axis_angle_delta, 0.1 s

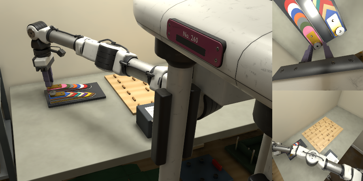R 870 317 66, -3 -7 -100, -92 40 0, 34. Base. Camera -343 438 620, 82 -35 -45, -39 -92 1

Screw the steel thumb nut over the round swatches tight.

position: 0.1 -0.1 -0.3; rotation: 0.83 -0.23 0.50 4.0
